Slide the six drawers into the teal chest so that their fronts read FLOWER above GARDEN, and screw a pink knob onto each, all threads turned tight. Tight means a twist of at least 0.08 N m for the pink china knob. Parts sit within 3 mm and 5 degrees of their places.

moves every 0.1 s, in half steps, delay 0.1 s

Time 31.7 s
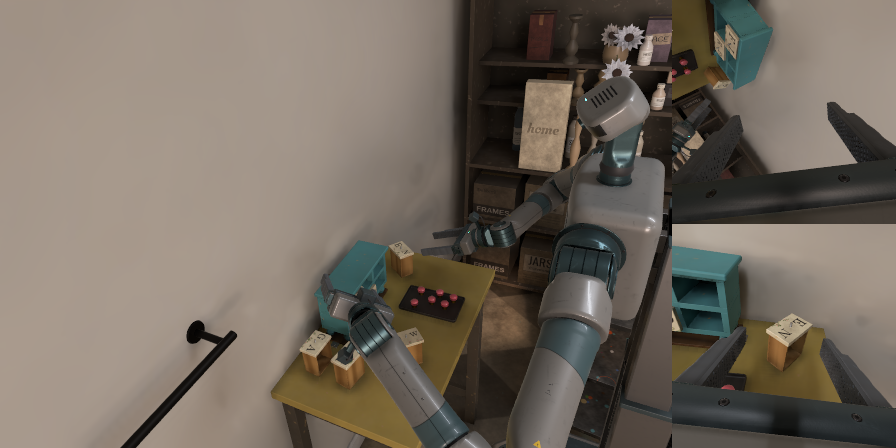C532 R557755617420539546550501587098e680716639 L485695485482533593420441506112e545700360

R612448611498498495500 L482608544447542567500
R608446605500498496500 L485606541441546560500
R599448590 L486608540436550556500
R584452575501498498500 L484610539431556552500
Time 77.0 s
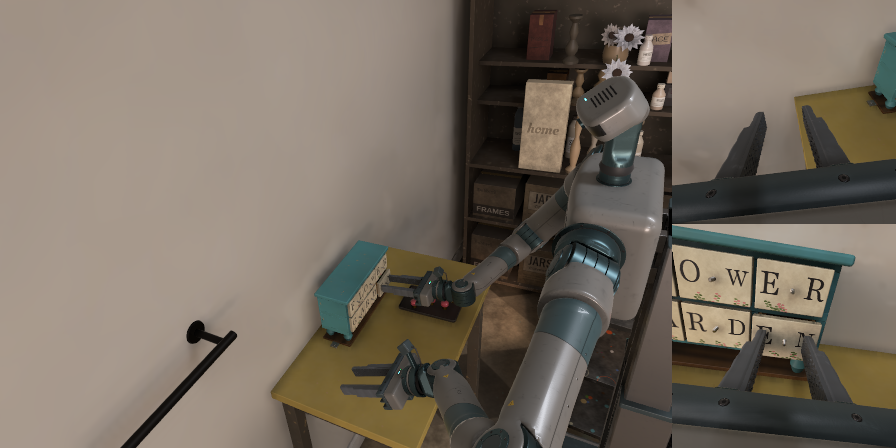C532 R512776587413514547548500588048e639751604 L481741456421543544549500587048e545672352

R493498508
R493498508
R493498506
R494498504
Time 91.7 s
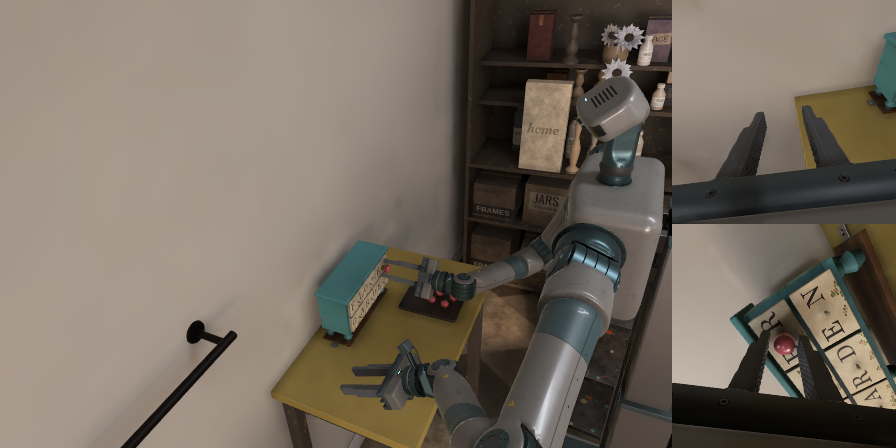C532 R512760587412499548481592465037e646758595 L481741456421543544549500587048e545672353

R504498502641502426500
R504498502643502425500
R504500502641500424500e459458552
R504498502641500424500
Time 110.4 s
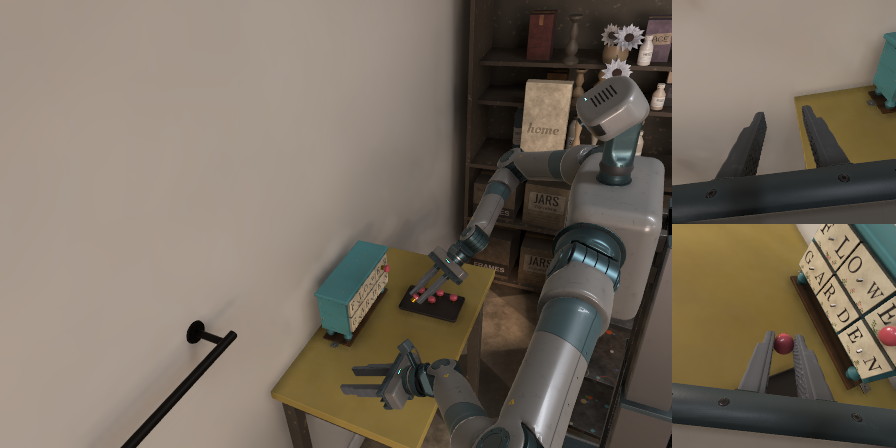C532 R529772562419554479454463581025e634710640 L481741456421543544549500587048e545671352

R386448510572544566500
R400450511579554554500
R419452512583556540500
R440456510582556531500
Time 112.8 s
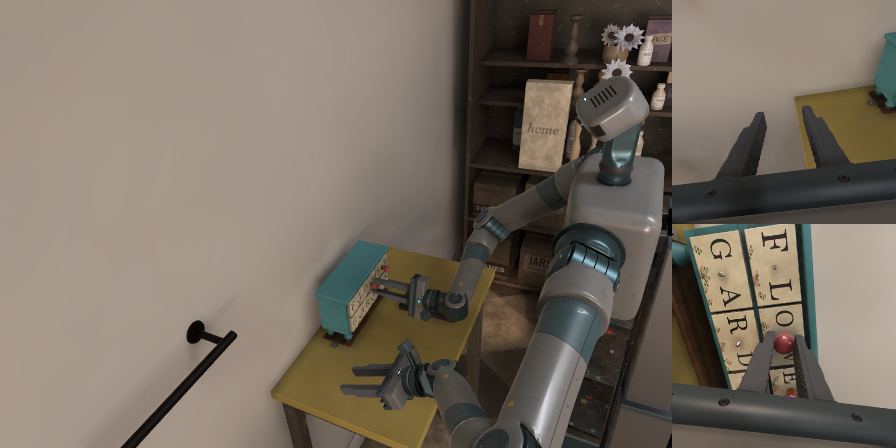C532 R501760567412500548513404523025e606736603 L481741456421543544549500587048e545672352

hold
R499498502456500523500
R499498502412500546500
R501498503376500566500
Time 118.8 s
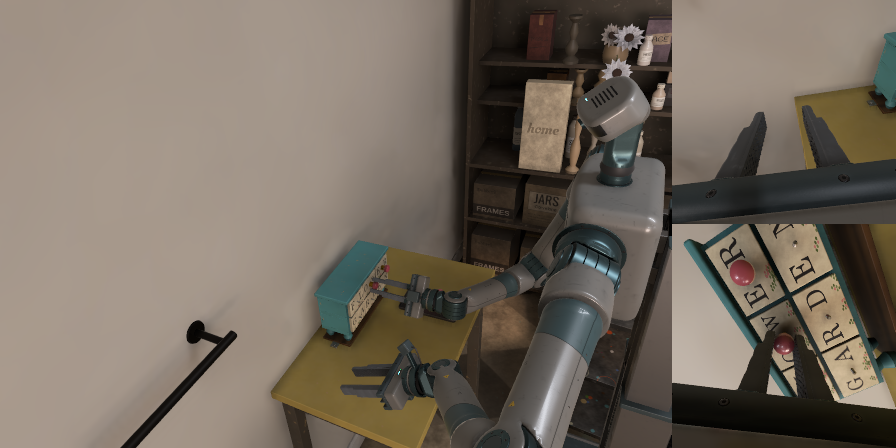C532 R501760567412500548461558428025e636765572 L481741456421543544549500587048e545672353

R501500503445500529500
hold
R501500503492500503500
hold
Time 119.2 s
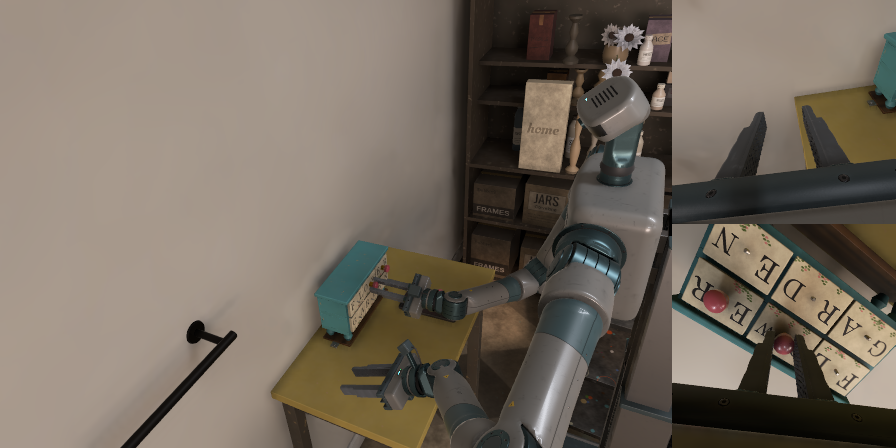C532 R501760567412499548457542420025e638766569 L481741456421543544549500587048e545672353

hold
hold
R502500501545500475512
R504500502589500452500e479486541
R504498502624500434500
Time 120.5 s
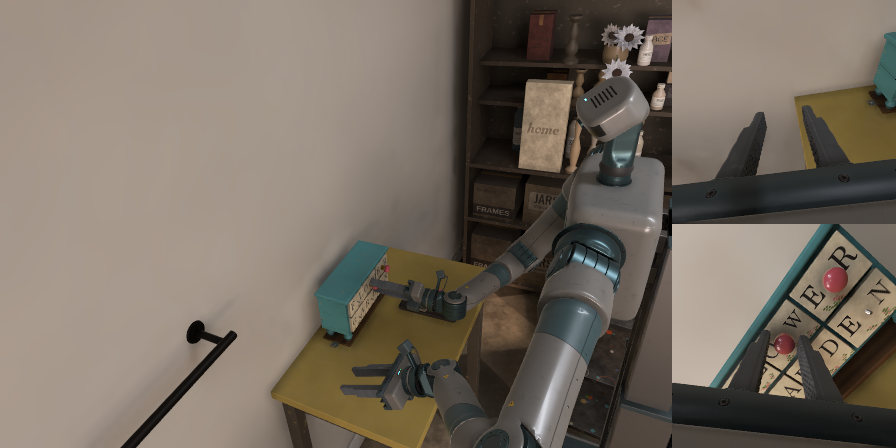C532 R501760567412500548535568564037e625755589 L481741456421543544549500587048e545672352

R502498501641500426500e450456542
R502498501641500424500
R501498503641500424500
R503498503641500424500e446450536
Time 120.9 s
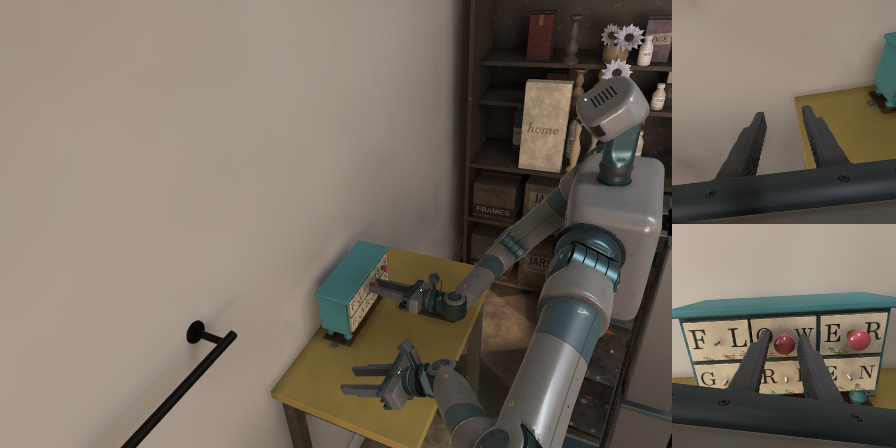C532 R501760567412500548547486587037e618749596 L481741456421543544549500587048e545671352

R504498502641500424500
R504498502641500424500
R502498501635500430500e443444524
R502498501597500447500
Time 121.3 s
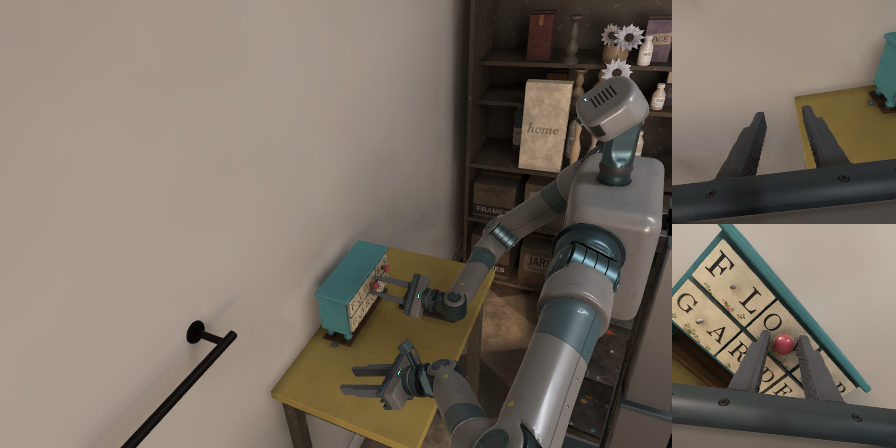C532 R501760567412500548529421553037e609740601 L481741456421543544549500587048e545672352

R502498501547500474481
R502498501478500511500
R502498501421500541500
R501498503382500562500
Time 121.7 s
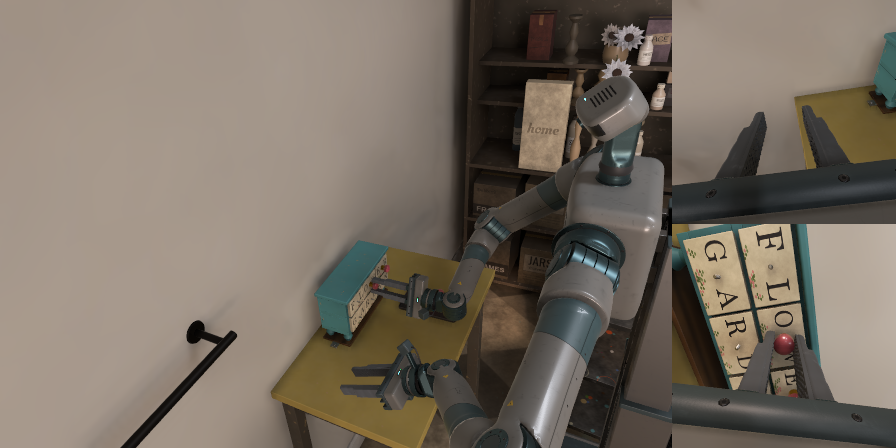C532 R501760567412500548519408534025e609739601 L481741456421543544549500587048e545671352

R501498503365500572500e550552473
R501498503361500575492
R501498503359500576500
R501498503359500576500e548546461
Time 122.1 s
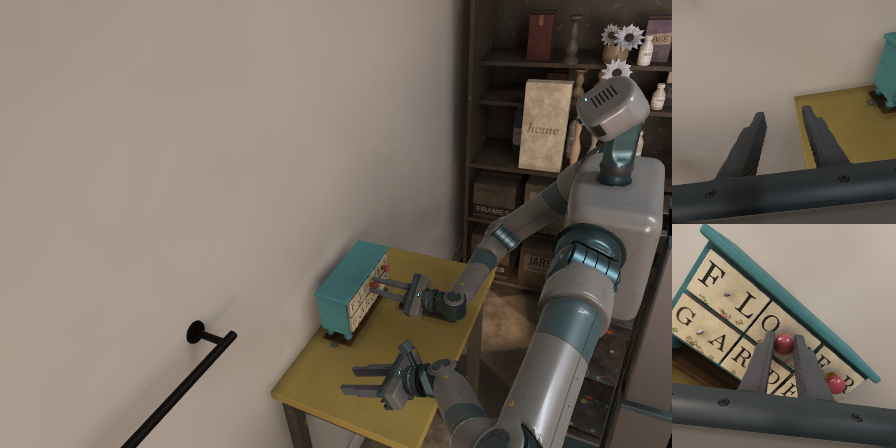C532 R501760567412500548545466583025e617748597 L481741456421543544549500587048e545672352

R501498503359500576500
R501498503359500574500
R501498503359500574500e540538454
R501498503359500576500
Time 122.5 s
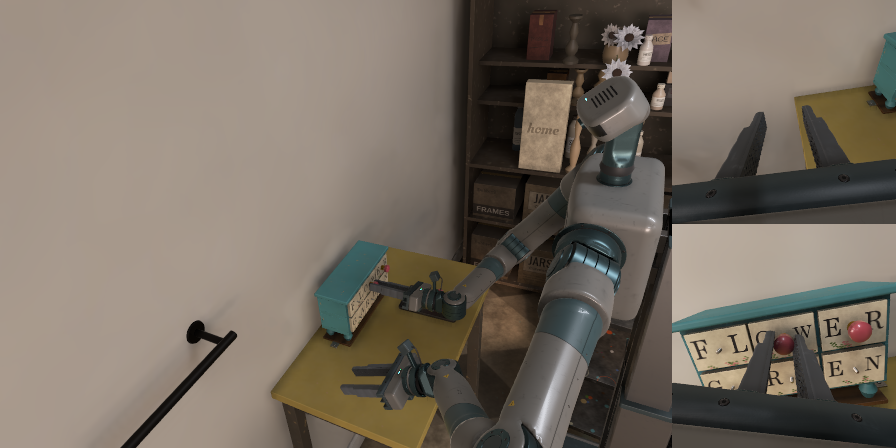C532 R501760567412500547538561570025e625755590 L481741456421543544549500587048e545672352

R501498503359500576500e536534450
R501498503357500575500
R501498503358500574500e533530446
R501498503358500574500
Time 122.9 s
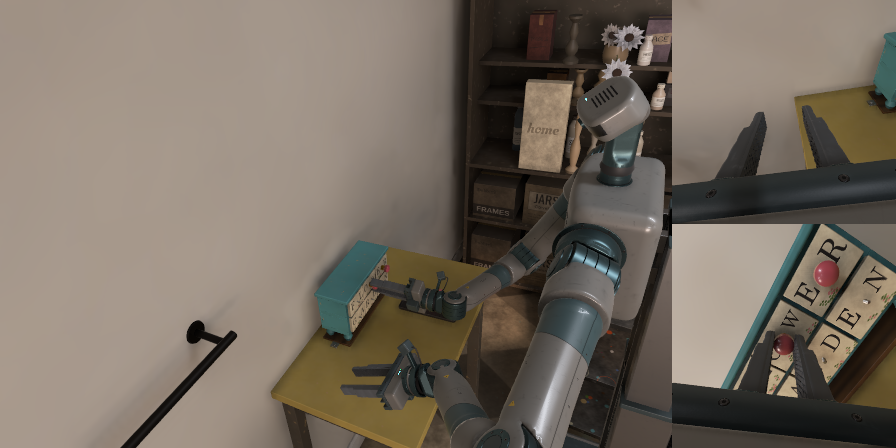C532 R501760567412500547501600502025e631761581 L481741456421543544549500587048e545672352

R501498503359500574500e528526442
R501498503357500575500
R501498503365500570500e523522443
R501498503401500552500
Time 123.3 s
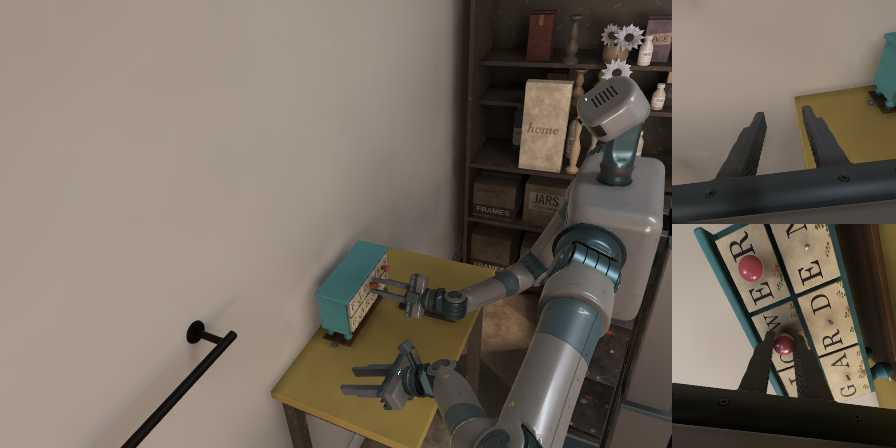C532 R501760567412500548467573440025e637765572 L481741456421543544549500587048e545672353

R501498503451500525512
R502498501520500489500
R503500499578500456500e480486537
R505500498616500437500
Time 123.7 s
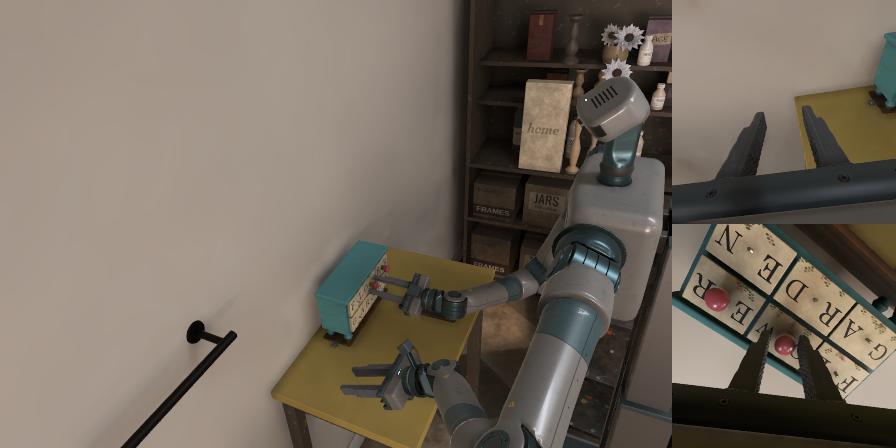C532 R500760567412500548462560430037e637765571 L481741456421543544549500587048e545672353

R504498500635500430500
R504498502640500427500e463472558
R504498502641500426500
R502498501641500424500e457466558
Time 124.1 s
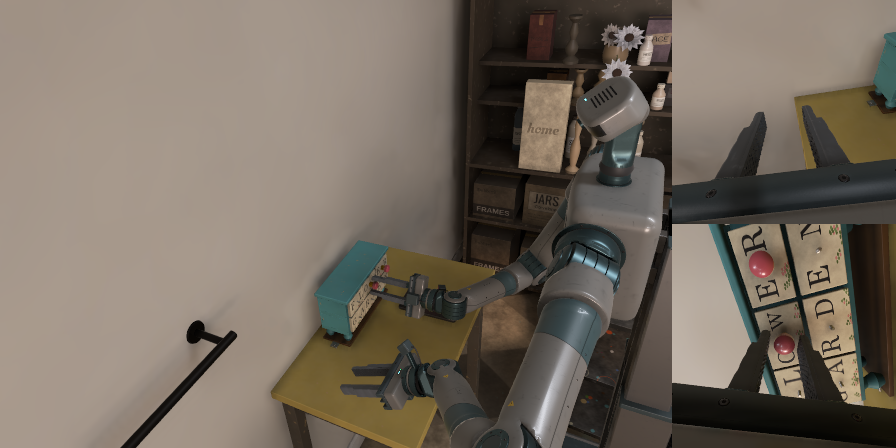C532 R501760567412500548491598484037e632761580 L481741456421543544549500587048e545672352

R502500501641500424500
R502498501643500425500
R504498502641500424500e454460548
R504498502641500426500
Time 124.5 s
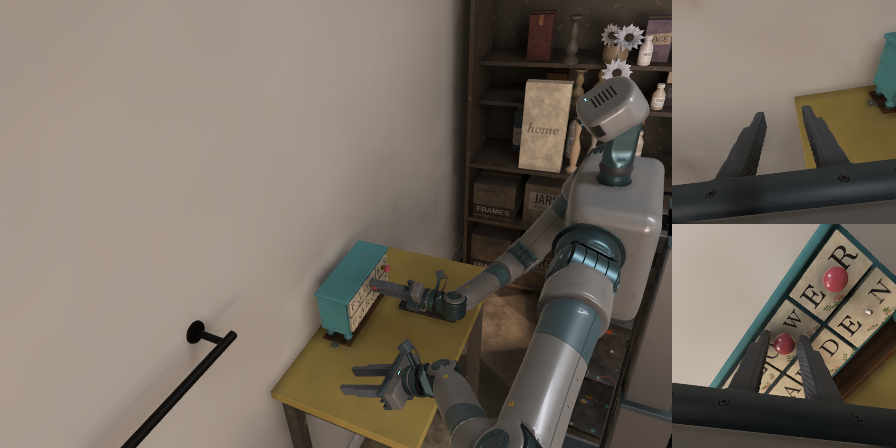C532 R501760567412500548531576557037e626756589 L481741456421543544549500587048e545672352

R502498501641500426500
R504500502641500424500e450454542
R503498503641500424500
R503498503641500424500
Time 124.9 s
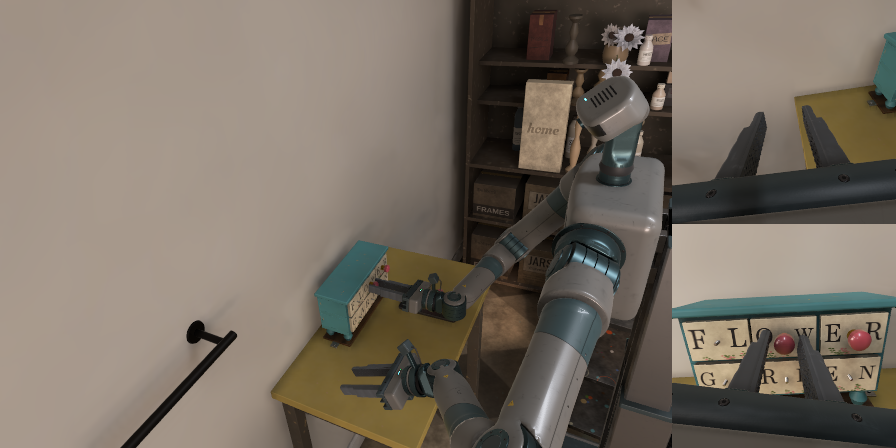C532 R501760567412500548548497588037e618749596 L481741456421543544549500587048e545672352

R502498501641500426500e443448533
R502498501641500426500
R502496501635500430500
R502498501597500447500
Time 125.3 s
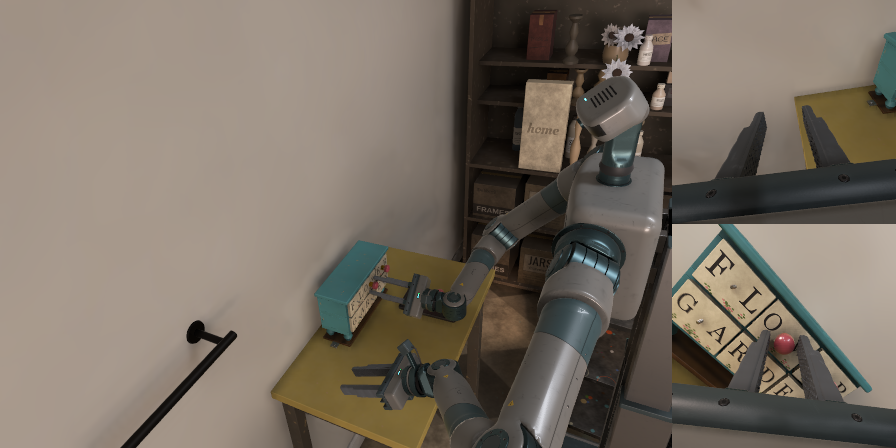C532 R501760567412499548530421553037e610740601 L481741456421543544549500587048e545672352

R504498502556500469500
R504498502
hold
hold
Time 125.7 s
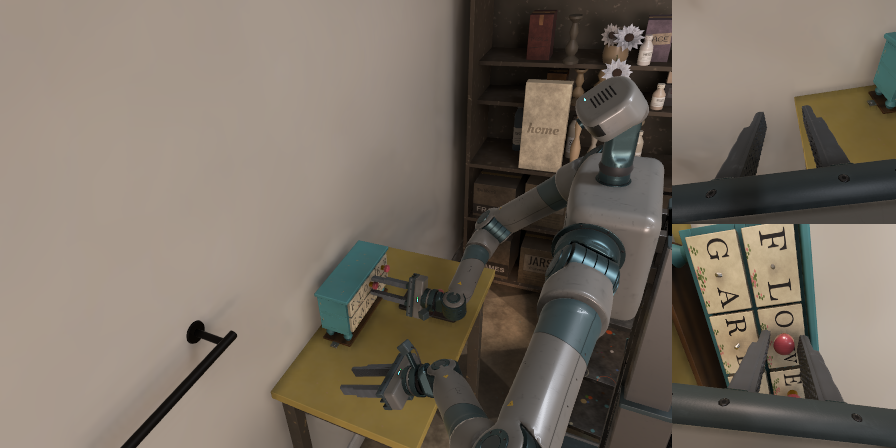C532 R501760567412500548513404524037e607738603 L481741456421543544549500587048e545671352

hold
R500498500456500523481
R500498500412500546500e531532482
R501498503376500566500
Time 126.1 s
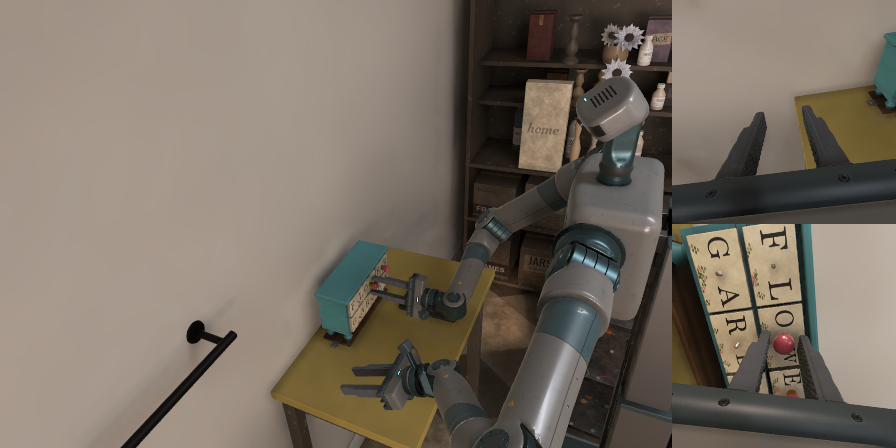C532 R500760567412500548518407533025e609740601 L481741456421543544549500587048e545671352

R503498503365500572500
R504498502359500574500e550550467
R504498502359500574492
R502498501359500576500
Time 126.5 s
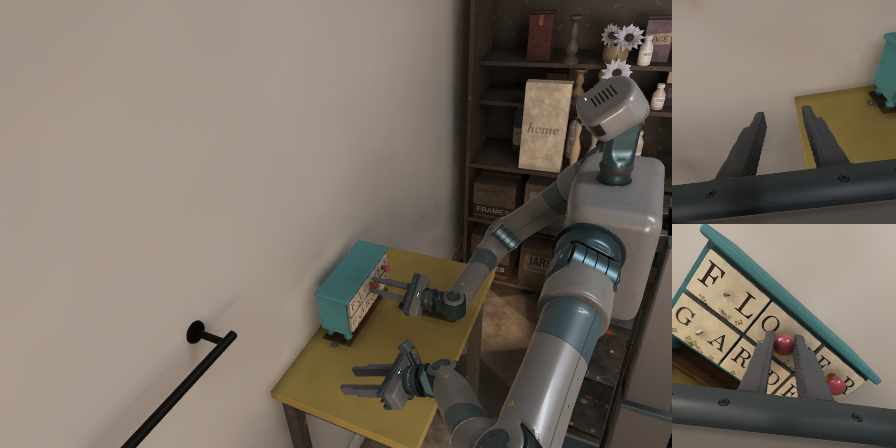C532 R500760567412500547545466583025e617748597 L481741456421543544549500587048e545671352

R502498501359502576500e543546457
R502498501359500576500
R502498501359500576500
R502498501359500576500e539538451
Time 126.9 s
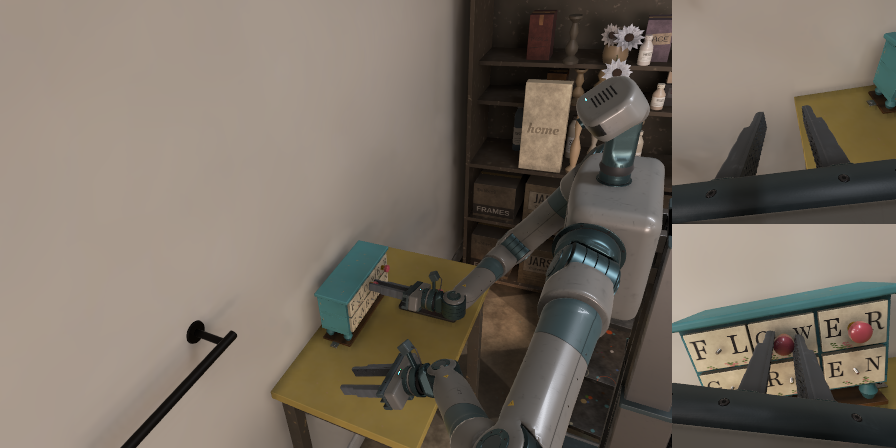C532 R500760567412500548541552575025e625755590 L481741456421543544549500587048e545672352

R502498501358500574500
R502498501358500574500
R502498501359500574500e535530445
R502498501359500576500
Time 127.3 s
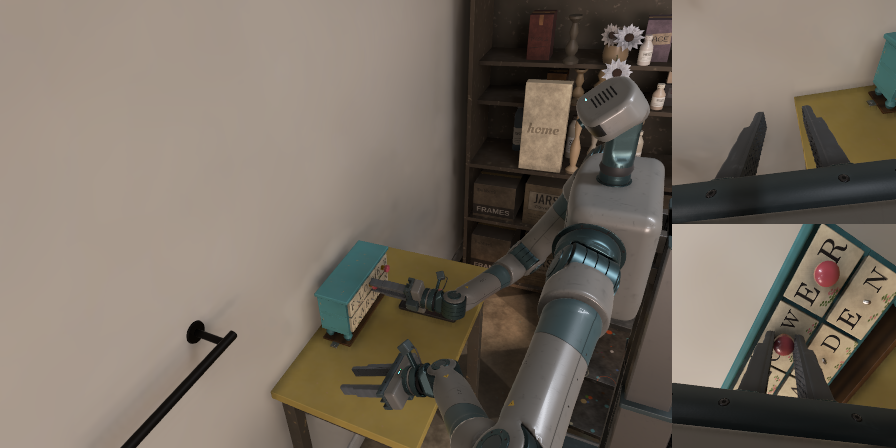C532 R500760567412500548501600502025e631761581 L481741456421543544549500587048e545672352

R502498501359500576500e530524443
R502498501357500575500
R502498501365500570500
R502498501402500551500e517514459
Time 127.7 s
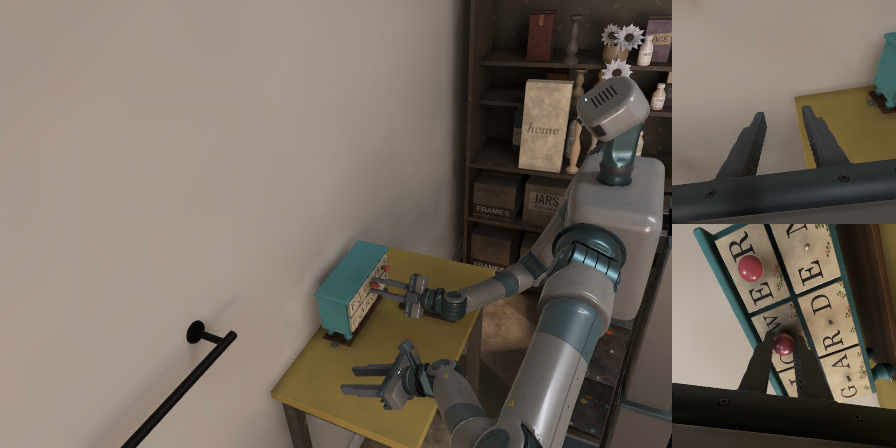C532 R500760567412499548467573440025e636765571 L481741456421543544549500587048e545672352

R502498501451500525512
R502498501520500489500
R504500502578500458500
R506500502616500437500e474480552
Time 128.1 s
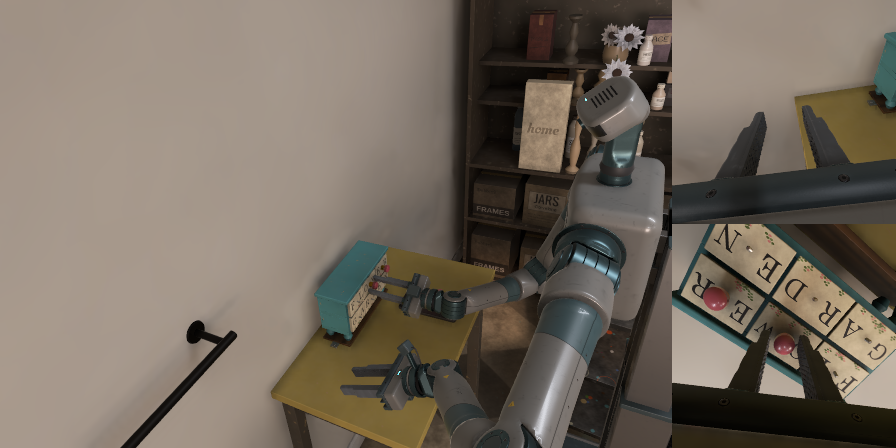C532 R500759567412500548460554426037e636765571 L481741456421543544549500587048e545672352

R506500502635500430500
R504498502641500426500e464472563
R504498502641500426500
R502498501641500424500
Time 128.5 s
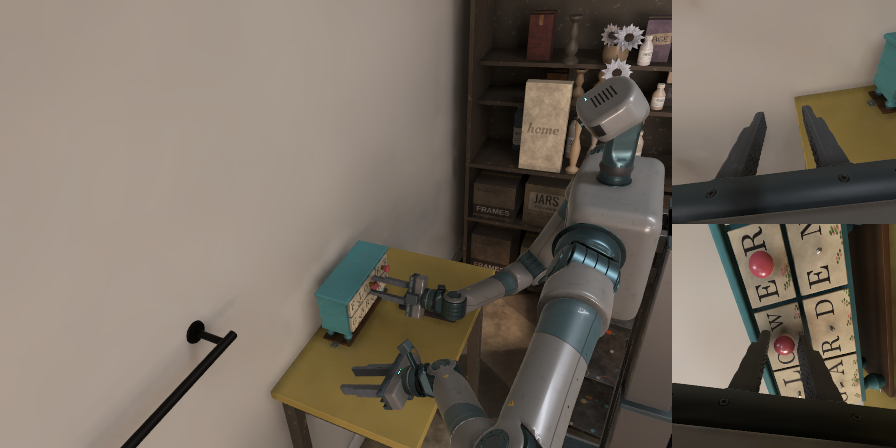C532 R500760567412500548496600494037e632761580 L481741456421543544549500587048e545672352

R502498501641500424500e458466554
R502498501641500424500
R502498501641500426500
R504498502641500426500e454458548
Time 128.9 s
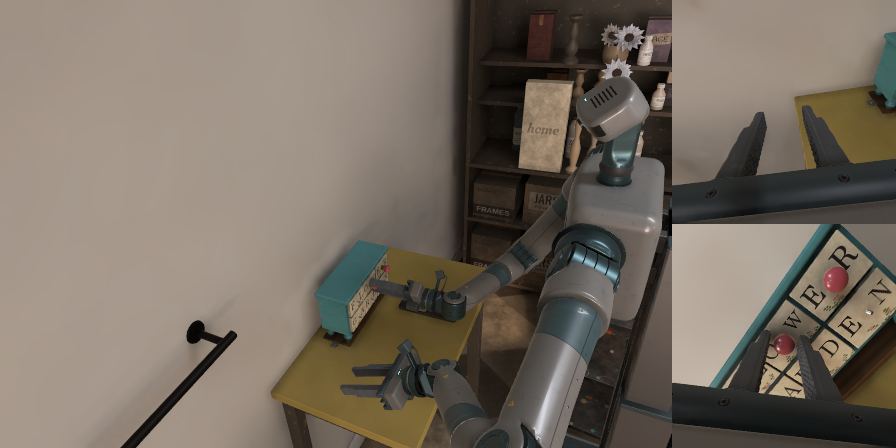C532 R500760567412500548535568564037e626756589 L481741456421543544549500587048e545672352

R504498502641500426500
R504498502641500424500
R503498503641500424500e448452542
R502498501641500424500
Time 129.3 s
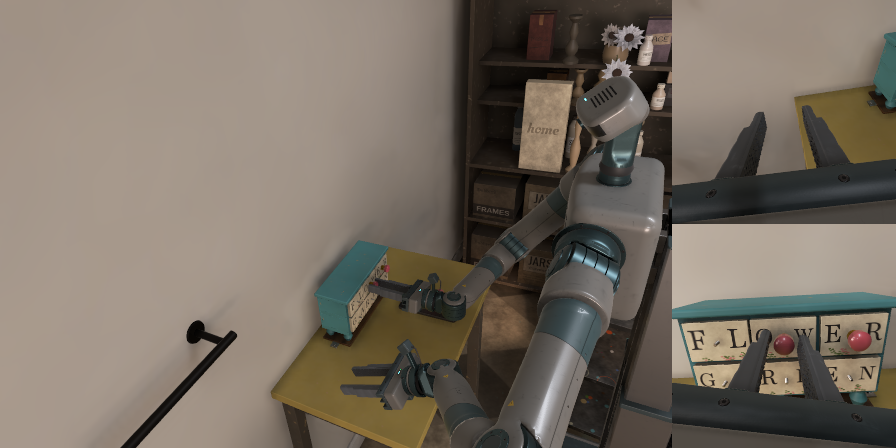C532 R500760567412500548548497588037e618749596 L481741456421543544549500587048e545672352

R502498501641500424500
R502498501641500424500e442444530
R504498502635500428500
R503498503597500447500
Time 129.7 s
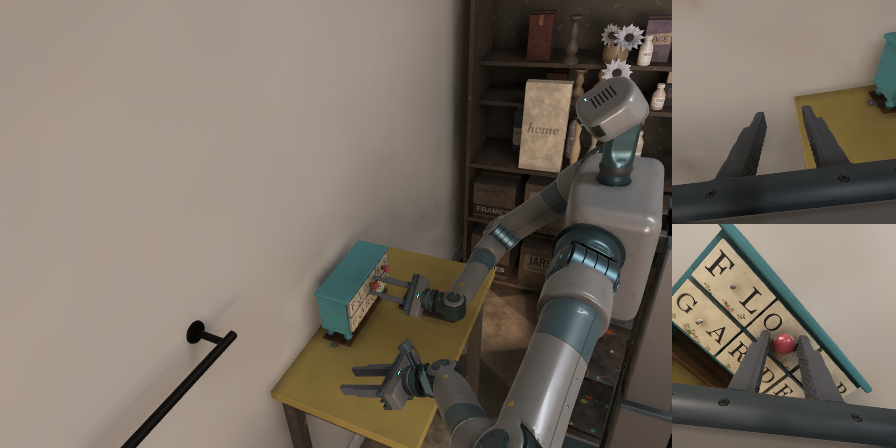C532 R500760567412500548529421553037e610741601 L481741456421543544549500587048e545671352

R504498502547500474481
R502498501478500511500
R500498500421500541500
R502498501384500563500e542544476
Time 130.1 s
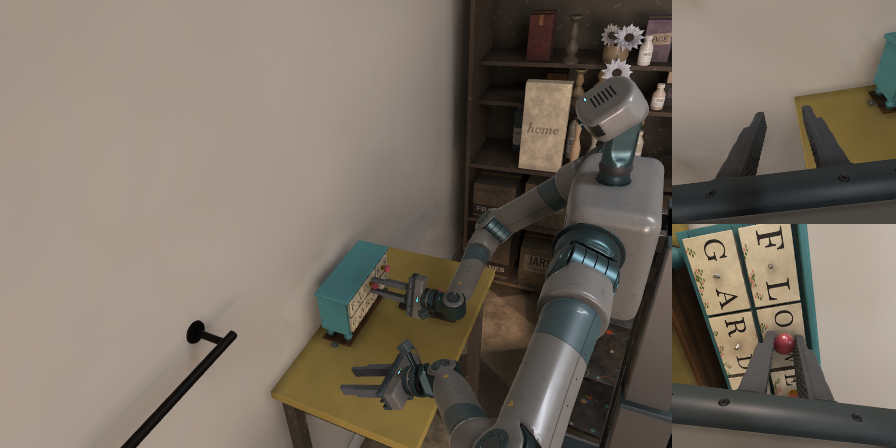C532 R500760567412500548519408534025e609740601 L481741456421543544549500587048e545671352

R502498501367500571492
R502498501362500573500
R501498503361500575500
R501498503361500575500e546546462
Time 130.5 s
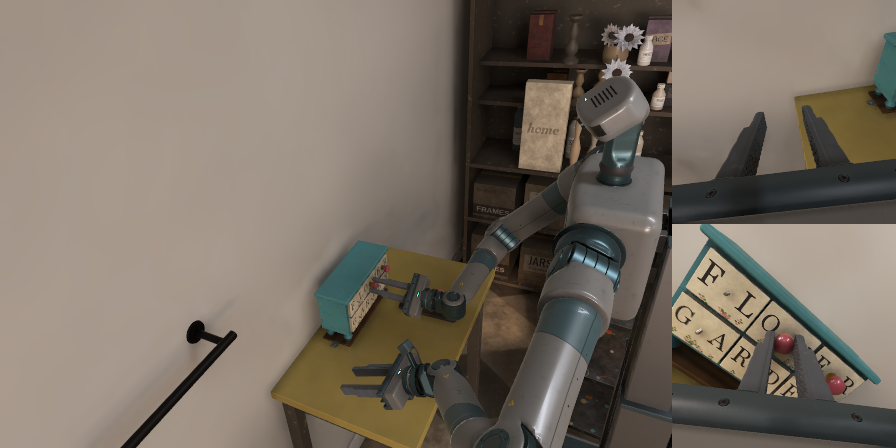C532 R500760567412500548545465582025e617748596 L481741456421543544549500587048e545671352

R501498503361500575500
R501498503359500574500
R501498503359500574500e540538454
R501498503359500574500
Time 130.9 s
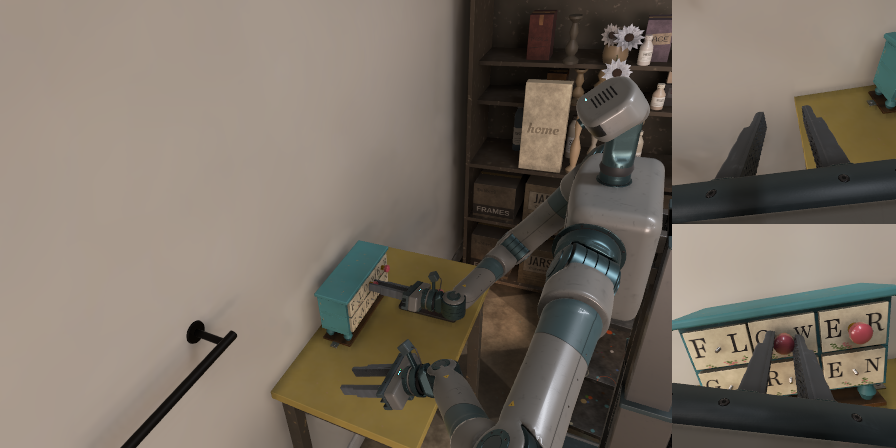C532 R500760567412500548541550576025e625755589 L481741456421543544549500587048e545672352

R501498503359500574500e536532450
R501498503359500574500
R501498503362502573500e532530448
R501498503373502567500
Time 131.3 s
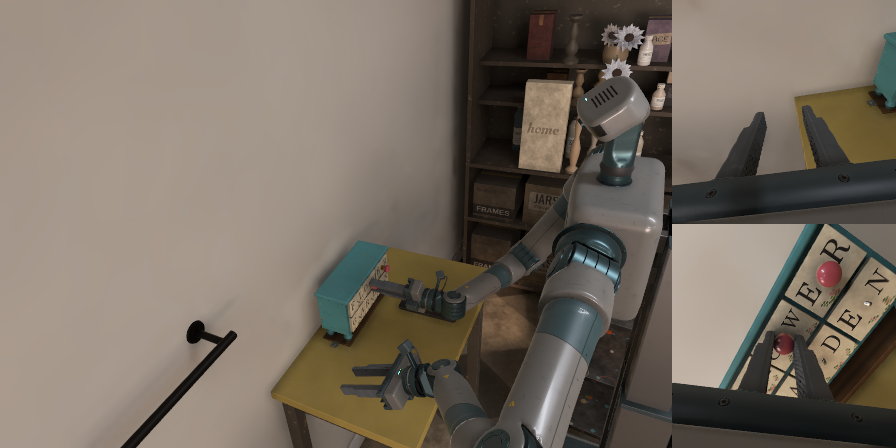C532 R500760567412500547508599514025e631761581 L481741456421543544549500587048e545672352

R501498503387502560500
R503500503396500555500e522518457
R501500503401500552500
R501500503402500551500
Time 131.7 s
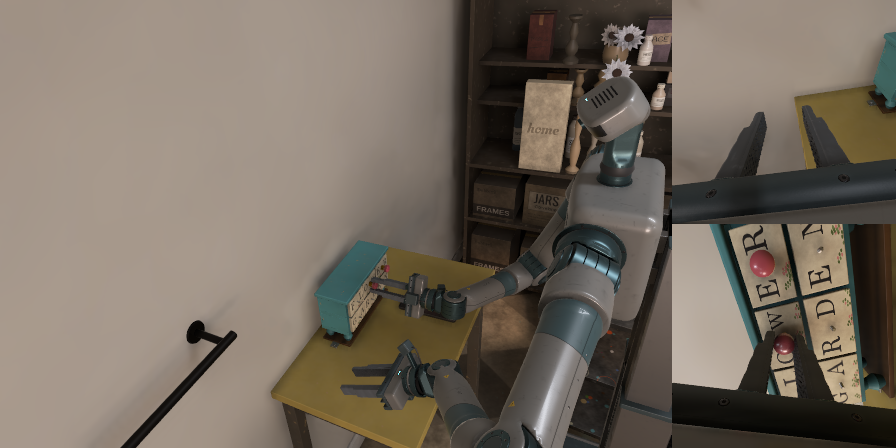C532 R500759567412500548475585454025e635764574 L481741456421543544549500587048e545672353

R502500501407500548500e515514459
R502500501432500535500
R502500501461500521500
hold
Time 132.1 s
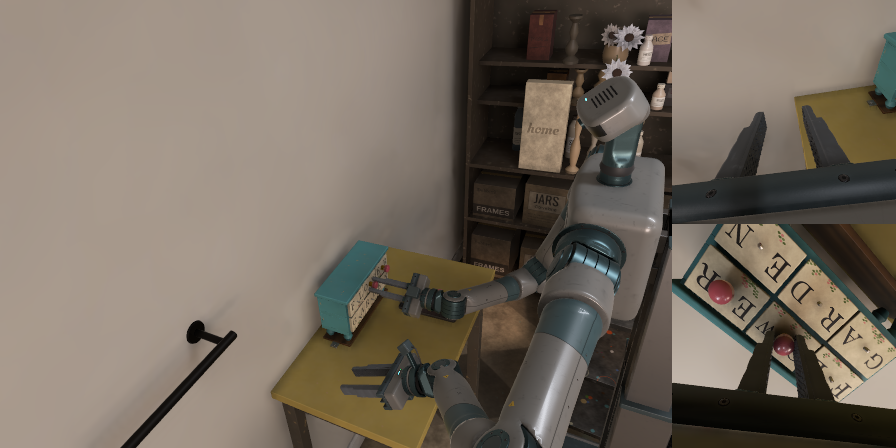C532 R500760568412500548458549423025e637766569 L481741456421543544549500587048e545672353

hold
hold
hold
R502498501497500501517
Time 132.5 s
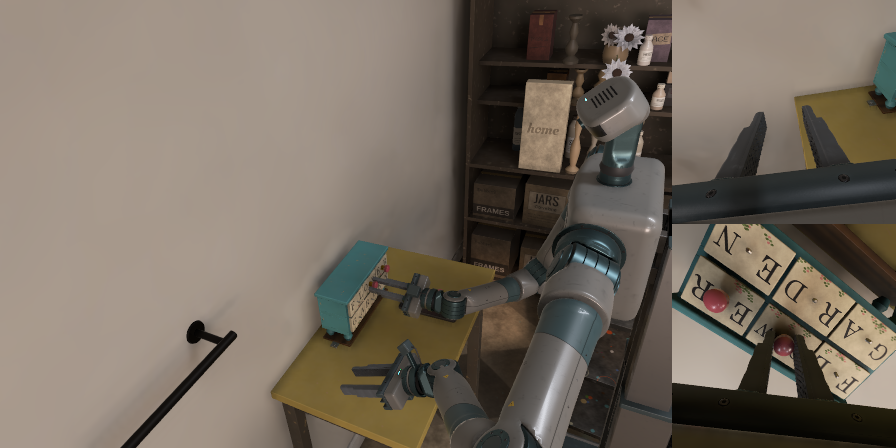C532 R500760568412500548457545422025e637766569 L481741456421543544549500587048e545672353

hold
hold
hold
R512498496
R524498488500498500500
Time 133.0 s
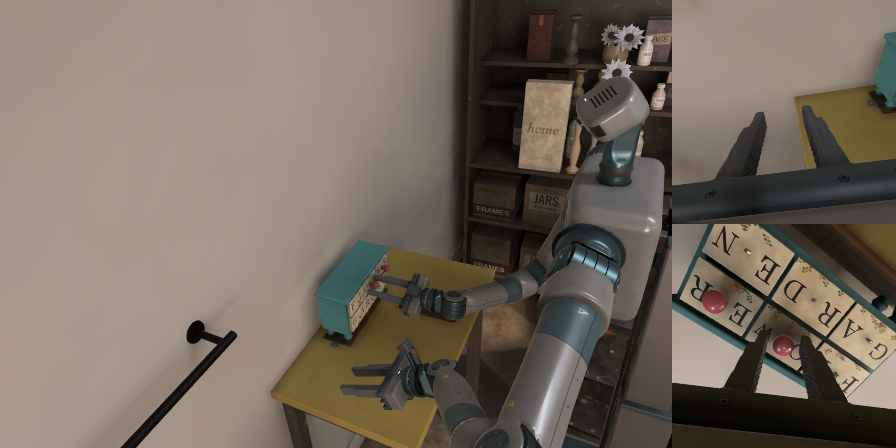C532 R500760568412500548457544421042e638766569 L481741456421543544549500587048e545672352

R542502481500494489500
R558506474503484471500e544500535
R566512475508474454506e540490570
R567516480514464439500e523472607
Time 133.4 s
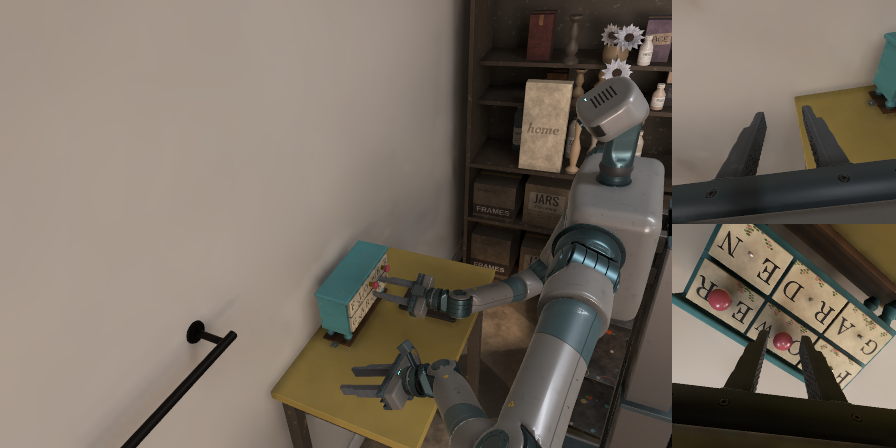C532 R506761564410508544465548420042e644766573 L481741456421543544549500587048e545672352

R562522486520456430500e499454636
R559526494522450425500e474434654
R561530503528444421500
R566532512531440418500
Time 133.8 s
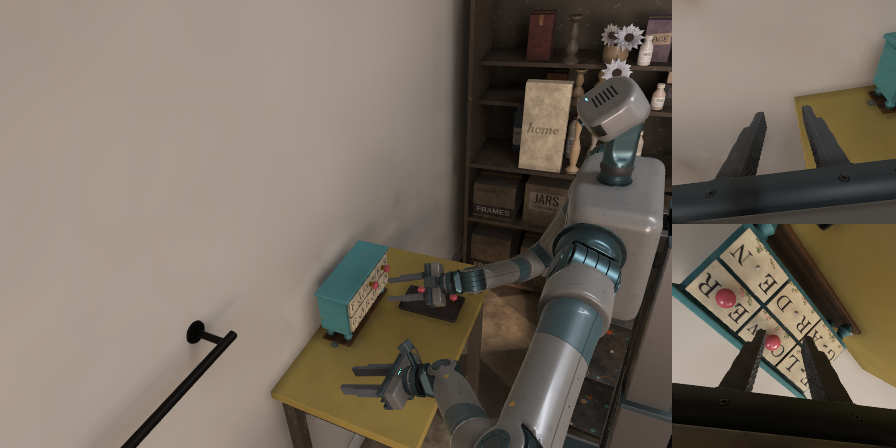C532 R516764562411538525504562421048e643758595 L481741456421543544549500587048e545672353

R573536521535438415500
R578538532536436413500
R584540543534438410500
R591542552533438408500
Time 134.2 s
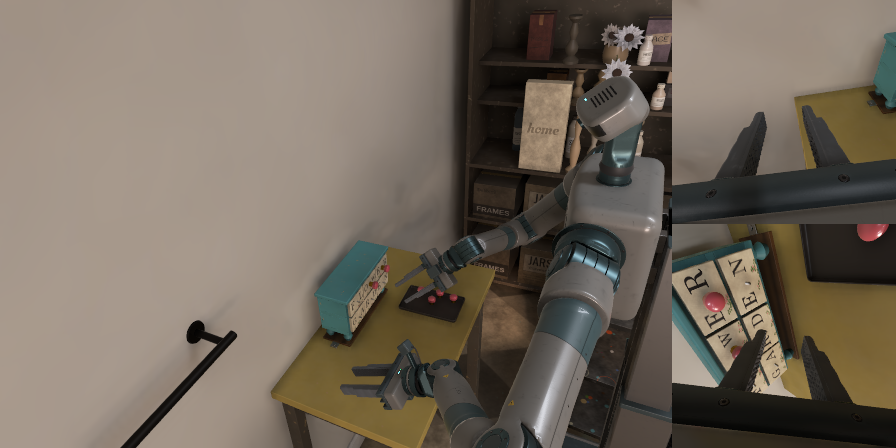C532 R526770565431572509556560444048e633741616 L481741456421543544549500587048e545672352

R597546559525442407500
R599550564517446405500
R592546561506454416500
R575538550499464433500
